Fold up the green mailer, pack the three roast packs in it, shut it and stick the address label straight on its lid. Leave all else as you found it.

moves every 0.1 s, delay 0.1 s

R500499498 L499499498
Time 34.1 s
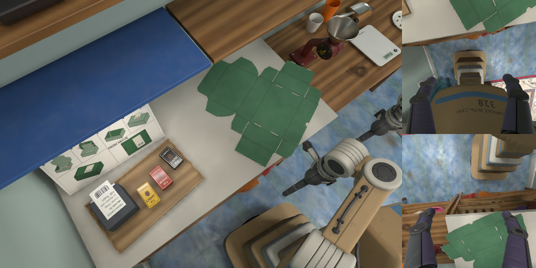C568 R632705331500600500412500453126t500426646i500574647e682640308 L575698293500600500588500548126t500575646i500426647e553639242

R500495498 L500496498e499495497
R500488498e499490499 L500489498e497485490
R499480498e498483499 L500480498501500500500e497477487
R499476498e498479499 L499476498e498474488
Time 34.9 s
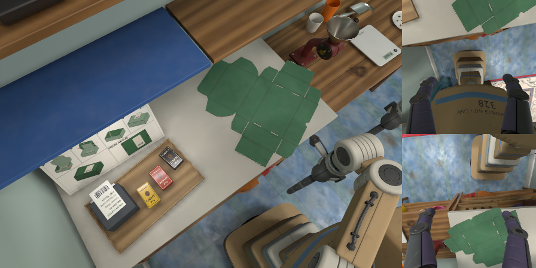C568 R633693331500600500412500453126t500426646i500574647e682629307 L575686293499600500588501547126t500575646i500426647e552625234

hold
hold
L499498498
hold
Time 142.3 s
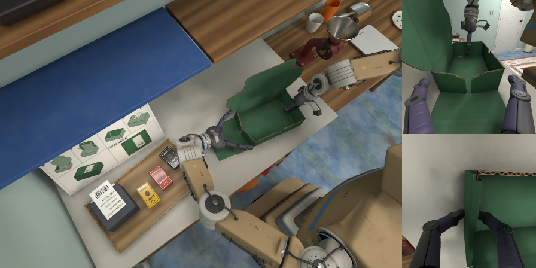C568 R591749380482598506410486458014t500485645i500516645e656666378 L536741354589524540541500409126t500582642i500416642e507701273

R503499500i500492497 L503499500
hold
hold
hold
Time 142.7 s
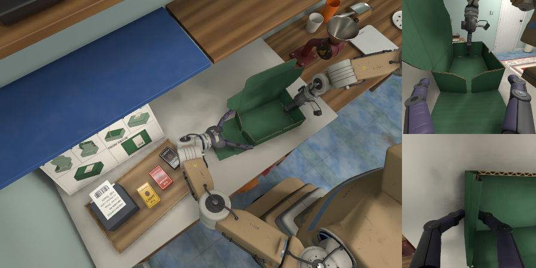C568 R591749380482598506410486458014t500485645i500516646e657666378 L536741354589524540541500409126t500582642i500416642e507701273

L502490485499499503500t500486504i500522505
Ri500492498 L503482473497499506500t500480504
R501498498501500500500 L507474478496499509500i500519503
R501499499 L512470493495500511500t500490501i500514501
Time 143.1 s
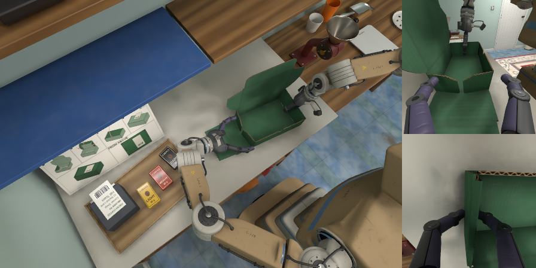C568 R591749380482598507410486458014t500486645i500516646e657666378 L537737348586530540543500409116t500567646i500435646e503697265

L519471506495500511500t500496500i500512500e501467504
L525476514495500510500t500497500i500512500e506471514
L529483518496501509500t500497500i500512500e511481523
Re498498498 L531489520496501508500t500495500i500505500e514486527
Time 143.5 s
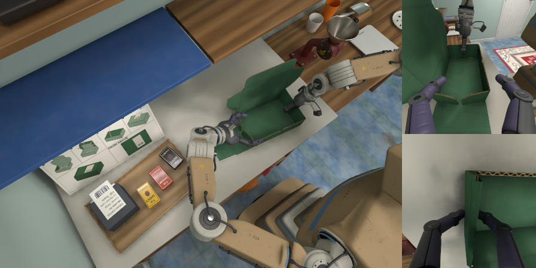C568 R591749380482598507410486458014t500486645i500516646e656665378 L545726351580546538543500410094t500560646i500449647e502684263

L532492521497500507500t500492500i500505500
L533493520498499506500t500490500i500504500
L533495519498500505500t500490500
L534497520498500505500t500501500i500502500
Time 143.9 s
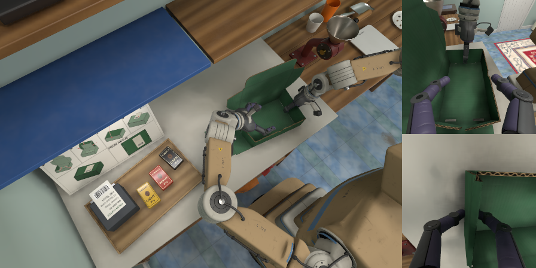C568 R591749380482598507410486458014t500486645i500516646e656665377 L560724361575556535542500409076t500549646i500456647e510679277

L533499520498499505500t500499500i500508500
L533500519498499504500t500499500i500501500
L533501518499500504500t500495500e527502527
L533503518499500504500t500495500e529505528
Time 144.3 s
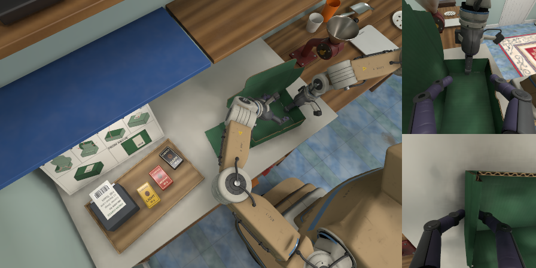C568 R591749380482598507410486458013t500486645i500516646e656665377 L572724369572561533542499409071t500548646i500460647e517677285

L533504518499499503500t500499500i500503500e530506526
L532504517499499503500t500496499i500509499e532504524
L530508515499500503500t500499500i500499500e533502521
L525512513500500503500t500499500e530506518
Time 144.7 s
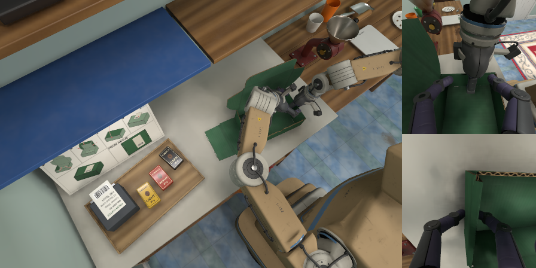C568 R592749381482598507410486458013t500486645i500516646e656664377 L588728378569566531542499409063t500543646i500463646e533679298

L513513506
L503512500
L498510498500499500500
L499509498
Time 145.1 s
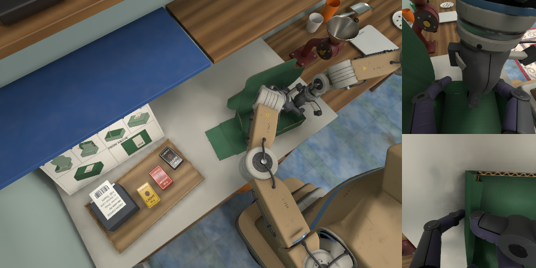C568 R592749381482598507410486458013t500486645i500516646e656664377 L591733380568567531542500409069t500543646i500458647e537681300

L500510497
L500512497
L499513497
Rt500506499 L499514497i500499501
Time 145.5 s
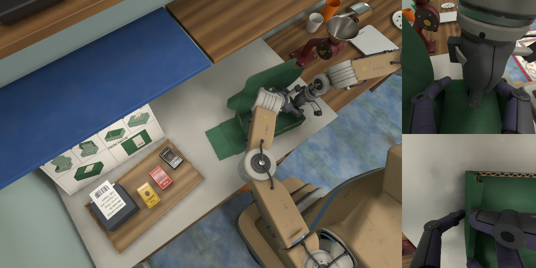C568 R592749381482598507410486458011t500486645i500513646e656665377 L591734380568566533543500410069t500543646i500458646e536683300

Ri500494498
L499514497
hold
Rt500505498
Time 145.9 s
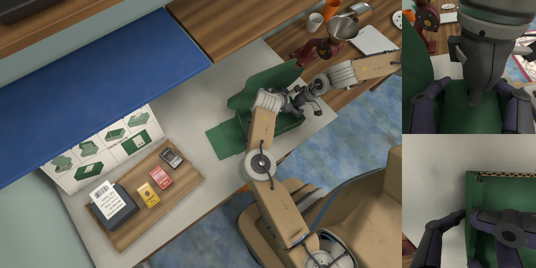C568 R592749381482598507410486458009t500487645i500513646e656665377 L591734380569565533543500410069t500544646i500458646e536684300

Rt500504498i500496498 Li500498502
Rt500501499i500499499 L500514497
Rt500499500i500501500
hold
Li500497502
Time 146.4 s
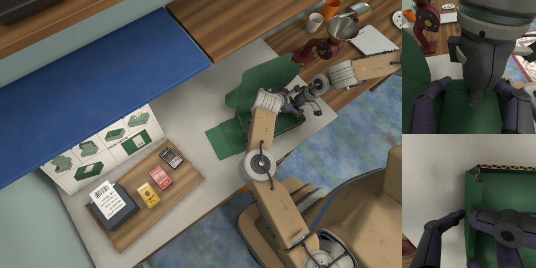C568 R592749380482598507410486458013t500485645i500515646e656665377 L591734380568565533543501410069t500544646i500458646e536684300

hold
hold
Rt500508497i500487495 L500509497
Rt500518492i500474487 L500503497i500496502
Rt500525487i500464479 L500499497
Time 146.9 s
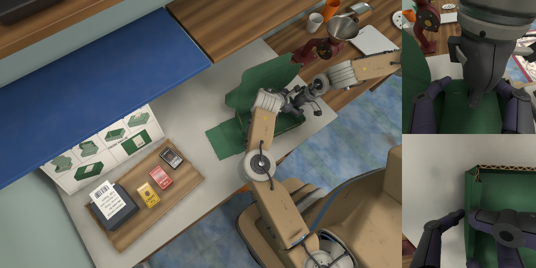C568 R592749380482598507410486458012t500485645i500514646e656665377 L591734380568565533543501410069t500544646i500458647e536684300

R500497498i500470481 L500496497
R500495498t500522488i500470482 L501495497i500496500
R501495498 Lt500498500i500498499
R501496498i500469481 Lt500491499i500512498
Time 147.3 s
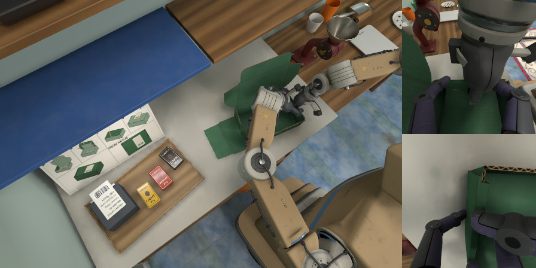C568 R592749381482598507410486458003t500490644i500509644e656664377 L590733380567567532543500410072t500543646i500455648e537682300

R500497499 Lt500482497i500527495
Lt500479496i500534492
Lt500491498i500517496
Lt500504501i500498501
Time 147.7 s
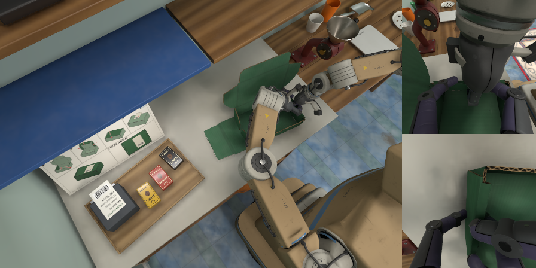C568 R591748381482598507410486458003t500490644i500509645e656664377 L591733380567567532543500410034t500527644i500477644e537682300

Lt500518503i500477505
Lt500521503i500475504
Lt500517502
L499500497t500511500i500489500
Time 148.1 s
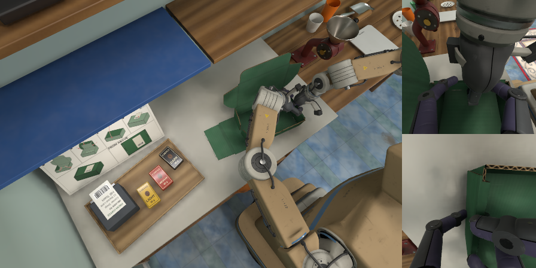C568 R592748381482598507410486458003t500490644i500509645e656664377 L590733380567567532543500410056t500539646i500467646e537682300

R500498498 Li500493500
Li500494500
Lt500501500
Lt500499500
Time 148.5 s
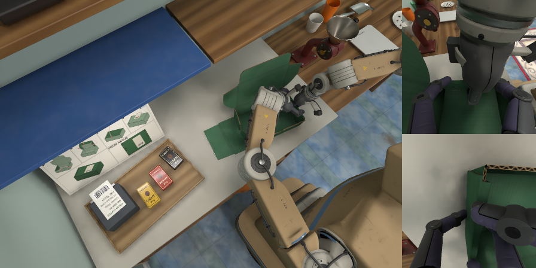C568 R591748380482598507410486458003t500490644i500510645e656664377 L590733380567567532543500410076t500549646i500456647e536682300

Lt500498500
Rt500516492i500475486 L498499498t500497500
Rt500512495i500480490 L496497498500501500500t500497500
Rt500509497i500484493 L496500498t500496500i500499500
Rt500507497i500487494 L497505498
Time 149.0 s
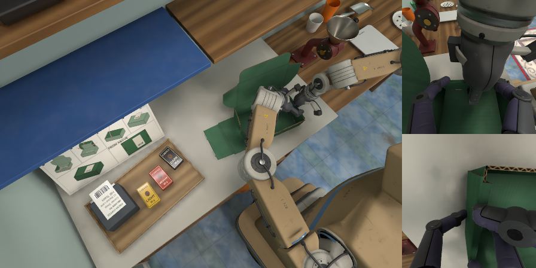C568 R591748380482598507410486458003t500490644i500510645e656664377 L589733380568567531542500409075t500547646i500455647e536682300

Rt500506497i500489495 L499509497t500496500
Rt500505497i500489495 L499512497i500501500
Rt500504498i500490495 L498512497t500496500
Ri500491496 L498514497t500496500i500502500
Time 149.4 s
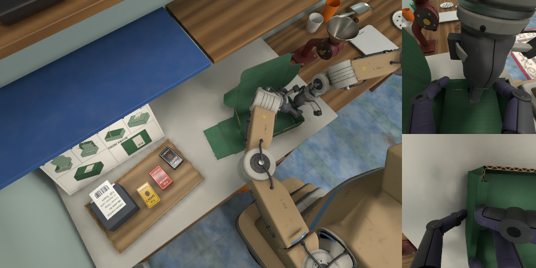C568 R591749380482598507410486458005t500490644i500511646e656664377 L589734380569565532542500409075t500545646i500454646e536684300

Rt500503499 L498515498t500496500i500503500
Ri500491496 Lt500495500i500504501
Li500505501
Ri500492496
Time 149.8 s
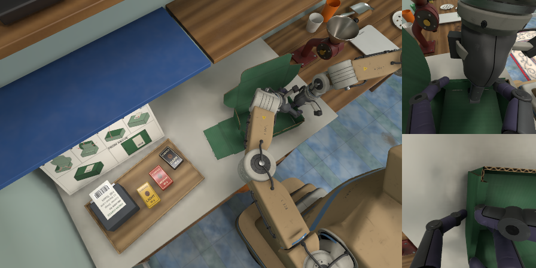C568 R591748380481598507410486458006t500489645i500511646e656664377 L589734380569565532541500409075t500545646i500454646e536684300

Rt500502499 Li500506501
Rt500501499i500496498 Lt500494501
Rt500500501i500499500 Lt500493501i500507502
Rt500498500i500502500
Lt500492500i500508501
Li500508501
Li500509501
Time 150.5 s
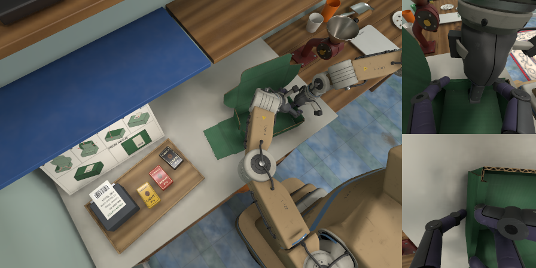C568 R591748380482598507410486458010t500488645i500515647e656664377 L589734380569565532542500409074t500546646i500454647e536684300

Ri500498499 Lt500491500
Rt500501500i500497499
L499514498t500490500i500510500
L500514498
Ri500496499 L501514498i500511500
L502513499t500489500
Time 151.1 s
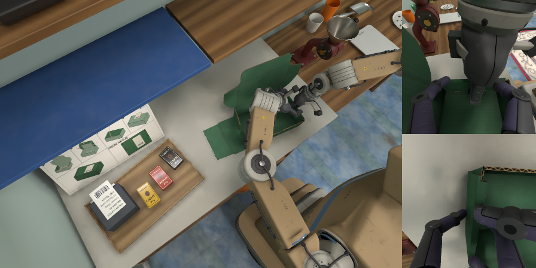C568 R591748380482598507410486458011t500488645i500515647e656664377 L589734380569565532542500409072t500545646i500455647e536684300

L501512499
L501511498
Ri500497498
L500510498
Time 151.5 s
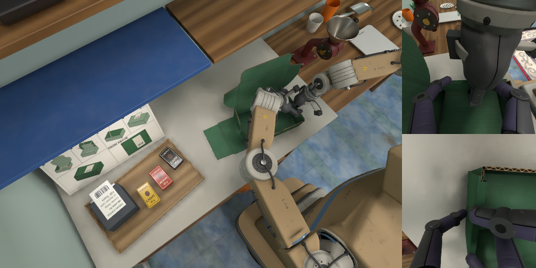C568 R591748380482598507410486458009t500488645i500514646e656664377 L590735380569566532542500409067t500541646i500458647e537684301

Lt500494500
Ri500497499 L500510498
Lt500495500
hold
L499508498i500507501
L495493495t500496500
L489475491500500500500
L477472484501500498500i500504500
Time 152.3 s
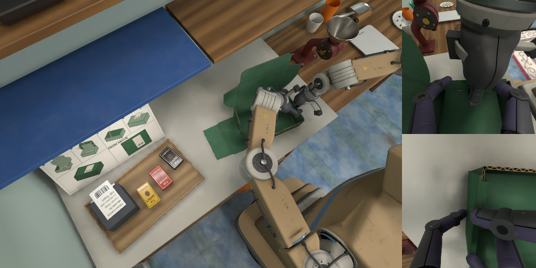C568 R591748380481598507410486458009t500488645i500514646e656664377 L589734380568567531542500409063t500540646i500460647e537683300

L464480476502501497500t500504500i500496499
L457489472502501496500t500505500i500494499
L456492472502501495500t500505500i500494499
L456494472502501494500
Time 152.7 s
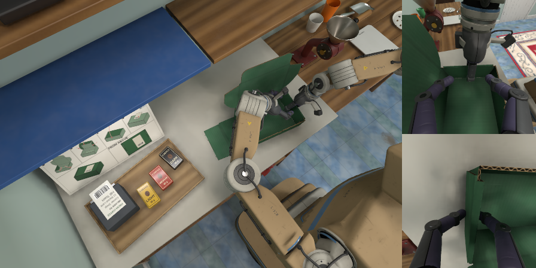C568 R591748380482598507410486458010t500487645i500514646e656664377 L575725372570563533542501409063t500541646i500461647e523681291

L456496471502501494500i500498500e474503471
Rt500502499i500497500 L456499470502501494500e477502471
L457501470502501493500
L457504471503501492500
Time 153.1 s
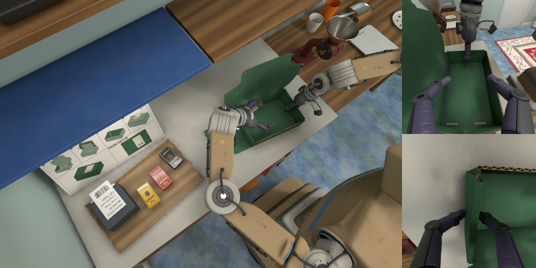C568 R591748380482598507410486458010t500487645i500514646e656664377 L553724359576555535541500409069t500543646i500457647e507683274

Rt500503499 L457506472504501492500
Ri500497499 L458511476504501491500
L457517480504500489500
Rt500503499 L459523487505500488500e506518513
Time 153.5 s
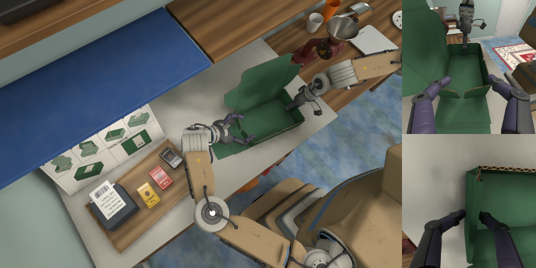C568 R591748380482598507410486458010t500487645i500513647e656664377 L534728348583542537541500409069t500543646i500457647e504687268

L463526492505500488500
Rt500504499 L478518494503501493500
Ri500498499 L493508496502501497500
L501501498
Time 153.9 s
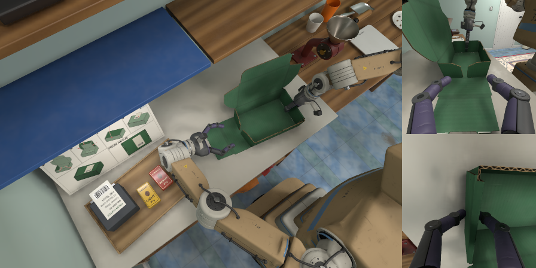C568 R591748380482598507410486458009t500487645i500513646e656664377 L520736345588528539541500409069t500543646i500457647e507695273

Rt500503498
Rt500503498
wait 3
L503498499
L504498500
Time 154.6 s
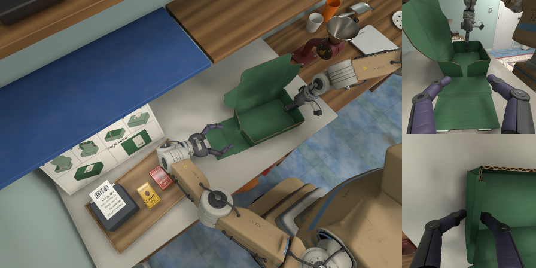C568 R591748380482598507410486458009t500488644i500514646e656664377 L520737345588527539540500409069t500543646i500457647e507696274

L504498500
L504498499
Ri500497498
hold
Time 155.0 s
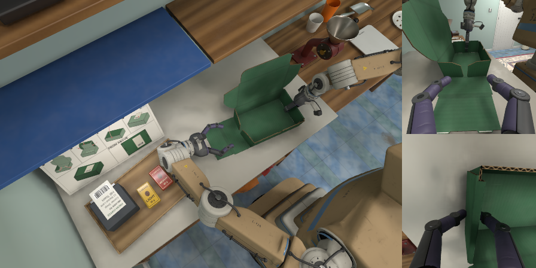C568 R591748380482598507410486458009t500488644i500514646e656664377 L521736345588527539540500409069t500543646i500457647e507696274

Rt500503499 Lt500501500i500499500
Lt500511500i500489500
Lt500531497i500468497
Ri500496499 Lt500547487i500451488
Rt500502500 Lt500545481i500453483
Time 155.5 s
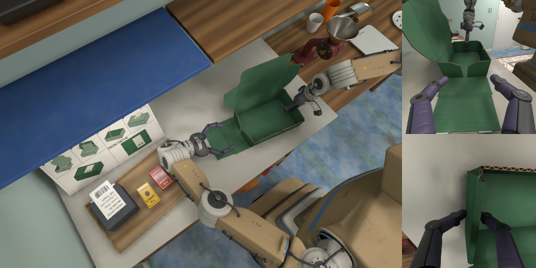C568 R591748380482598507410486458009t500488644i500514646e656664377 L520736345588527539540500409093t500556646i500446647e507696274

Ri500496500 Lt500528483i500469483
Li500486490
Rt500502499 Lt500508493
Lt500505495
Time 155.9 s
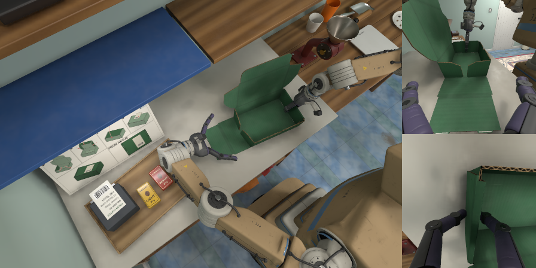C568 R591748380482598507410486458009t500488645i500514647e656664377 L520736345588527539540500409126t500597631i500399630e507696274

Lt500502497
L507501502t500501499
L516507510500500499500
L524511516501499498500
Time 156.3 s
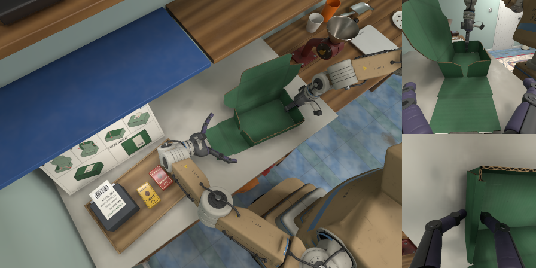C568 R591748380482598507410486458009t500488645i500513647e656664377 L521737346588527539540500409126t500601627i500398629e508696274

L528512518
L528509516501500499500
Ri500497499 L531504515
Ri500497498 L532500514
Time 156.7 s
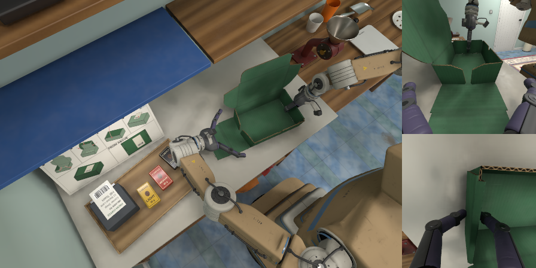C568 R591748380482598507410486458009t500488645i500513647e656664377 L532742353589524539541500409126t500601626i500398629e511701279

L530499512500499500500
L524498508
L515498504
Rt500502499 L507499501
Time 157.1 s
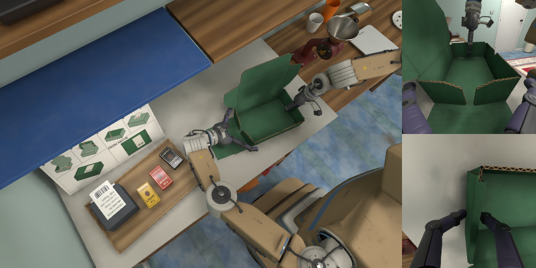C568 R591748380482598507410486458009t500488645i500514646e656664377 L544743359589524540541500409126t500601626i500398629e513703280

L503498499
hold
hold
hold
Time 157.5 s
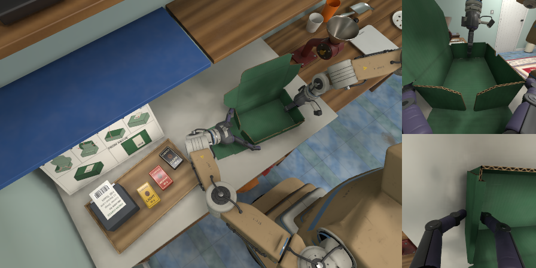C568 R591748380482598507410486458009t500488645i500514646e656664377 L545743360589524540541500409126t500601626i500398629e513703280

hold
hold
L501498498
Ri500496500
hold
L502499498
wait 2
Lt500497503i500503502
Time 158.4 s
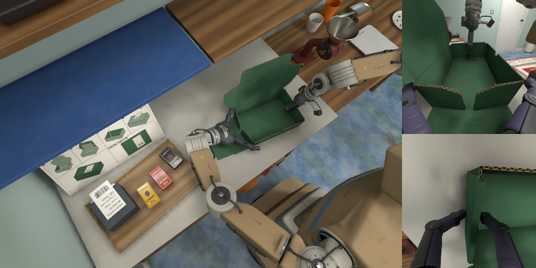C568 R591748380482598507410486458009t500488645i500513647e656664377 L545743359589524540541500409126t500601626i500398629e513703280

Lt500489510i500511509
Ri500497498 Lt500480516i500521514
Lt500477516i500524515
Lt500481511i500521512
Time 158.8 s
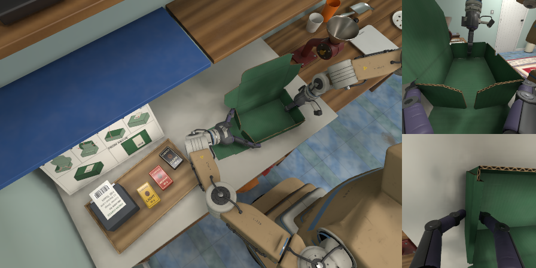C568 R591748380482598507410486458009t500487645i500512646e656664377 L544743359589524540541500409126t500590637i500407636e513703280

Ri500499499 Lt500487507
Rt500505498 Lt500489506i500514507
Lt500487506i500517508
Lt500494503i500498499
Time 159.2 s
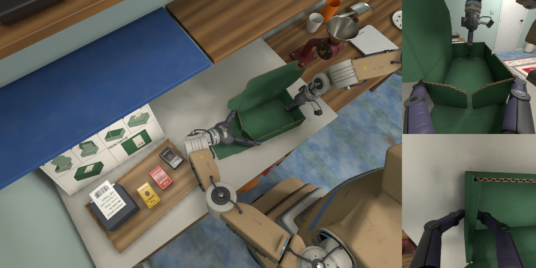C568 R592748381482598507410487458010t500486645i500513646e656664377 L544742359589524540541500409126t500583642i500415641e513703280

Rt500506498i500499500 Lt500499500i500495497
Li500494497
L503499500i500497498
Rt500506498 Lt500498501i500503502
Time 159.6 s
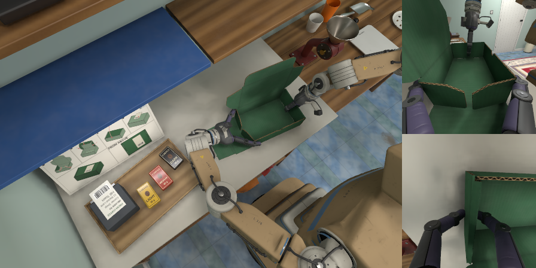C568 R592748381482598507410487458011t500486645i500513646e656664377 L544743359589524539541500409126t500585640i500407636e513703280

Rt500507498 Li500509505
hold
hold
Rt500507497
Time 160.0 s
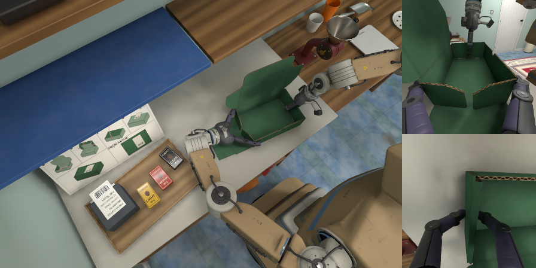C568 R592748381482598507410487458010t500487645i500514646e657664377 L544743359589524540541500409126t500586640i500410638e513703280

hold
hold
L503499498
L504499497
Ri500498500
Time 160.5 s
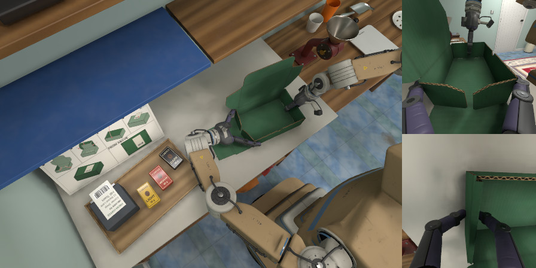C568 R592748381482598507410487458009t500488645i500514646e657664377 L544743359589524540541500409126t500586640i500410638e512703280

hold
hold
Rt500508497i500487495
Rt500516493i500474487
Rt500523487i500465478
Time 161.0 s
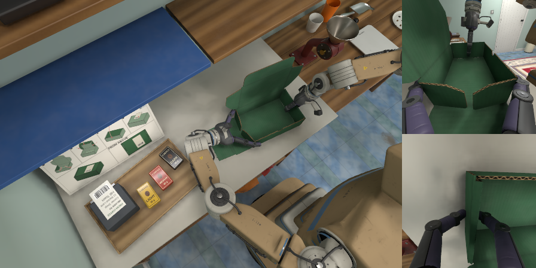C568 R592748381482598507410487458008t500488645i500513646e657664377 L544743359588524540541500409126t500586640i500410638e512703279

Rt500523487i500469480
Rt500524487i500469481
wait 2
Ri500469480
L501498498
L486495491
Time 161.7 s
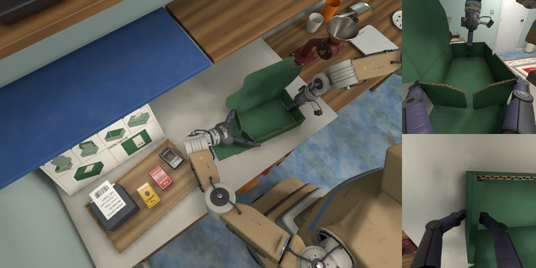C568 R592748381482598507410487458003t500489644i500508645e656664377 L544743359589524540541500409126t500586640i500410638e512703279

L472492484
L478493487
hold
hold
